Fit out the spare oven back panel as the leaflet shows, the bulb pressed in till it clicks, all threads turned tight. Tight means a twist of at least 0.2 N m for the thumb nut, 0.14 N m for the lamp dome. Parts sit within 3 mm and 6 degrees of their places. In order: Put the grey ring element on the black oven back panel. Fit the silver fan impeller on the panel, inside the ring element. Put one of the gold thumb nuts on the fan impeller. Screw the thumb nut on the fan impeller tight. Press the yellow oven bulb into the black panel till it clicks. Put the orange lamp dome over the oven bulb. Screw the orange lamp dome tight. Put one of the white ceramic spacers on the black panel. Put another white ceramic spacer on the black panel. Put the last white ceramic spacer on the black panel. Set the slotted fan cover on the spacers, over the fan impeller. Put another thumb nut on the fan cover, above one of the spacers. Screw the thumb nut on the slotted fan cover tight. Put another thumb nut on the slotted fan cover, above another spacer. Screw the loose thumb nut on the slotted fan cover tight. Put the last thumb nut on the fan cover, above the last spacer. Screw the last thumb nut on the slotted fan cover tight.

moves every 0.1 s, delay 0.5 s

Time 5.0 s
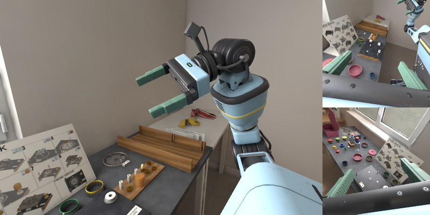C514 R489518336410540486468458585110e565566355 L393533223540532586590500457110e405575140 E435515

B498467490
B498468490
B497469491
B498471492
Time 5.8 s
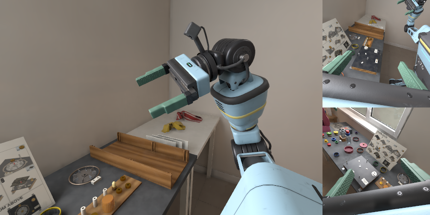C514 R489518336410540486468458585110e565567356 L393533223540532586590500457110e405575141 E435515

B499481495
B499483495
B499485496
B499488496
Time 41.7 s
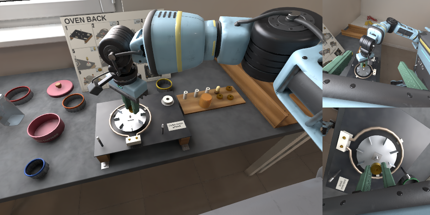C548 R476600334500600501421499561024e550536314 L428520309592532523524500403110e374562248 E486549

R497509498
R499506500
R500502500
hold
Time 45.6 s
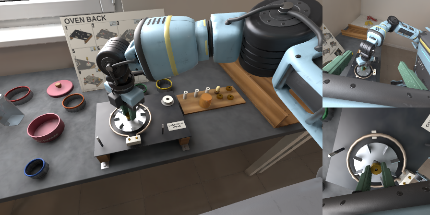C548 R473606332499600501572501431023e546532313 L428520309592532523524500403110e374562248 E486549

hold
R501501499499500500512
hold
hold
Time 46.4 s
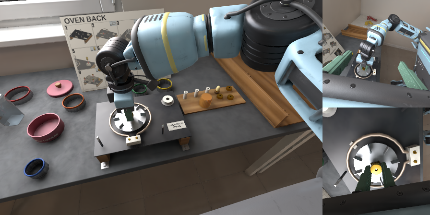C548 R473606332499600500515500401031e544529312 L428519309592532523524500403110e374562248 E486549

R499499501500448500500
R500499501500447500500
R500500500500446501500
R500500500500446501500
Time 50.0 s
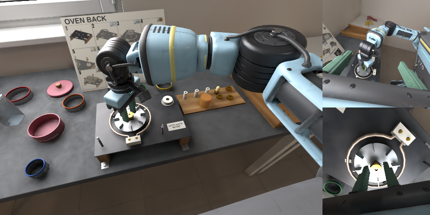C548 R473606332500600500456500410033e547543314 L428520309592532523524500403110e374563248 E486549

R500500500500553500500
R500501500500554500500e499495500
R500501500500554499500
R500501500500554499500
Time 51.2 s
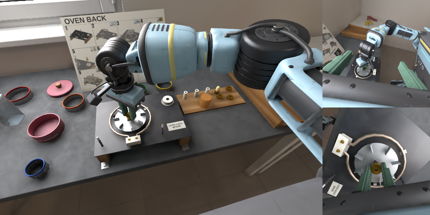C548 R473606332500600500420500560023e547541314 L428520309592532523524500403110e374562248 E486549

R501501500500554499500
R501501500500554499500e498494499
R501501500500553499500
R501501500500554499500
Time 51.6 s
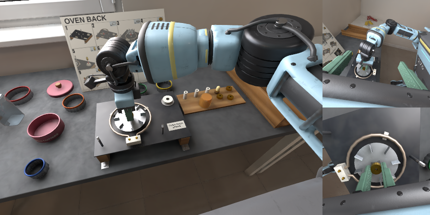C548 R473606332499600500490500599023e547539314 L428520309592532523524500403110e374562248 E486549

R501501500499554500500
R501501500499554500500
R501501500499553499500e496494499
R501501500499553499500
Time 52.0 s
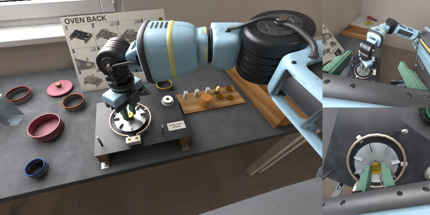C548 R473606332500600500565500576023e547537314 L428520309592532523524500403110e374562248 E486549

R501501500500554499500
R501501500500554499500
R501501500500554499500
R501501500500554499500
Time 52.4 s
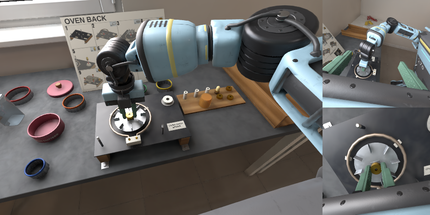C548 R473606332499600500600501505023e546536313 L428520309592532523524500403110e374562248 E486549

R501501500499554499500
R501501500499541499500
R501501500499520499500
hold
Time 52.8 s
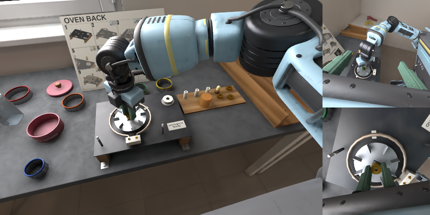C548 R473605332499600500572501431023e546532313 L428519309592532523524500403110e374562248 E486549

hold
R501501500500499499512
hold
hold
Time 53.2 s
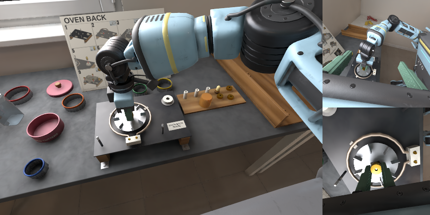C548 R473605332499600500513500401023e545530312 L428519309592532523524500403110e374562248 E486549

R499500500499500500500
R499500499499496500500
R500500499500477500500
R500499500500457501500e502503501
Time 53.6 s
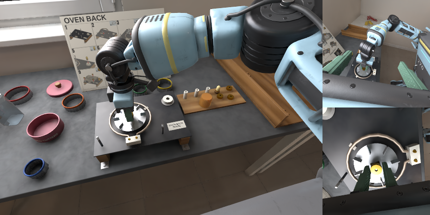C548 R473605332500600501512501401035e545530312 L428519309592532523524500403110e374562248 E486549

R500499501500448501500
R500500500500447500500
R500502499500446500500
R500499500500446501500
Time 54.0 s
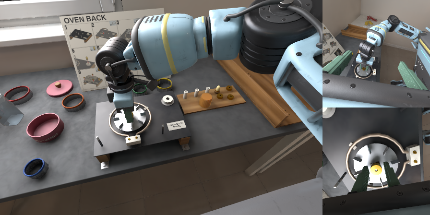C548 R473606332500600500519500402035e545530312 L428519309592532523524500403110e374562248 E486549

R500500500500447501500
R500500500500446500500e501502500
R500500500501446500500
R499500500500446501500
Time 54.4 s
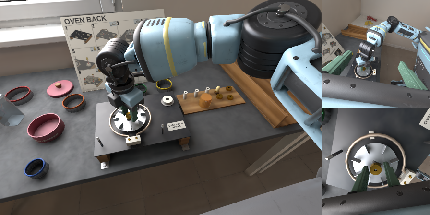C548 R473606332500600500576500435035e545533313 L428520309592532523524500403110e374562248 E486549

R500500500500446500500
R500500501500446500500
R500500500500447501500
R500500500500447501500
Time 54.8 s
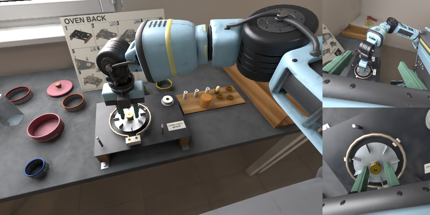C548 R473606332500600500598500521035e546535313 L428520309592532523524500403110e374562248 E486549

R500500500500446500500e500502500
R500500500500446500500
R500500500500446501500
R500500500500447501500
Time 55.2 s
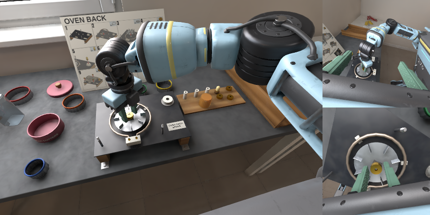C548 R473606332500600500552500585035e546538314 L428520309592532523524500403110e374562248 E486549

R500500500500447500500
R500500500500446500500e499500500
R500500500500446500500
R500500500500447500500
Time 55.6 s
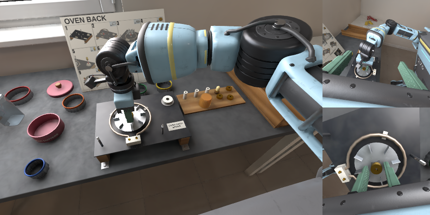C548 R473606332500600500473500596035e547539314 L428520309592532523524500403110e374562248 E486549

R500500500500446501500
R500500500500446501500
R500500500500446500500
R500500500500446500500
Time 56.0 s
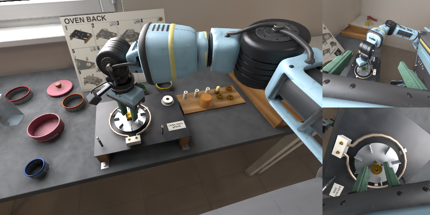C548 R473606332500600500412500547035e547540314 L428520309592532523524500403110e374562248 E486549

R499500500500446500500e501499499
R500500500500451500500
R500500500500469500500
hold
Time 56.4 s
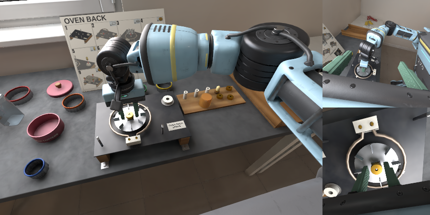C548 R473606332500600500405500468035e548542314 L428519309592532523524500403110e374562248 E486549

hold
R500500500500500500465
hold
hold
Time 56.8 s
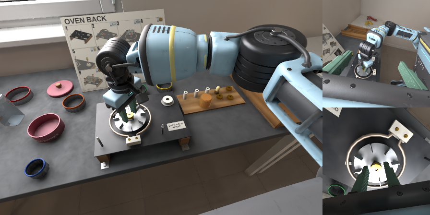C548 R473606332500600500452500412035e547542314 L428520309592532523524500403110e374562248 E486549

hold
R500500500500504500500
R500500500500523500500
R500500500500543500500
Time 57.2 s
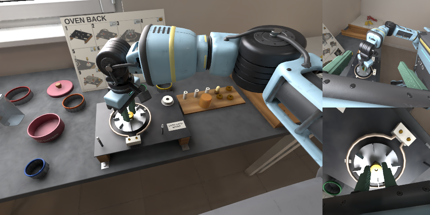C548 R473606332500600500456500410025e547543314 L428520309592532523524500403110e374563248 E486549

R500500500500552500500
R500500500500553500500
R500500500500553500500e499495500
R500500500500554499500
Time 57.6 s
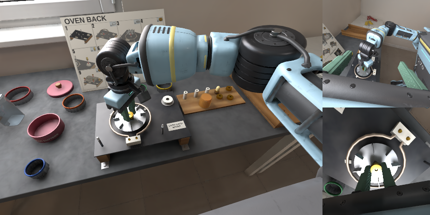C548 R473606332500600500450500413024e547543314 L428520309592532523524500403110e374562248 E486549

R500500500500554499500
R500500500500554499500
R500500500500554499500
R501500500500554499500
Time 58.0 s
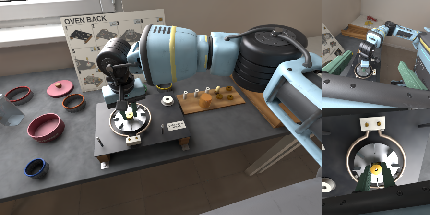C548 R473606332499600500404499473024e547543314 L428520309592532523524500403110e374562248 E486549

R501500500500553499500e500493499
R501500500500554499500
R501500500499554499500
R501500500499554499500
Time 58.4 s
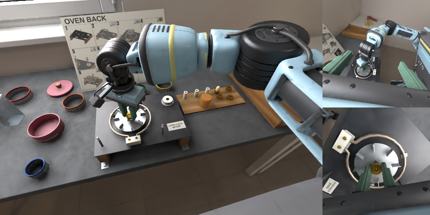C548 R473606332499600500414500552024e547541314 L428520309592532523524500403110e374562248 E486549

R501500500499553499500
R501500500499554499500
R501500500499554499500
R501500500500554500500e500493499
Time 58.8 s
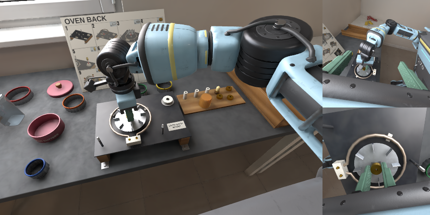C548 R473606332499600501479499598024e547539314 L428520309592532523524500403110e374563248 E486549

R501500499500554500500
R501500499499553499500
R501500499499554499500
R501500499500554500500
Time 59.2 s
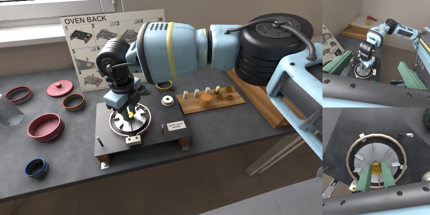C548 R473606332500600500556500583024e547538314 L428520309592532523524500403110e374563248 E486549

R501500499500553499500
R501500499499553499500e496494499
R501500499499554499500
R501500499500554499500
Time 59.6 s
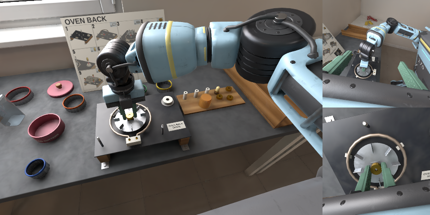C548 R473607332500600500599500516024e546537314 L428520309592532523524500403110e374563248 E486549

R501501499500554499500
R501501499500550499500
R501501500499531499500
R501501500499511499500
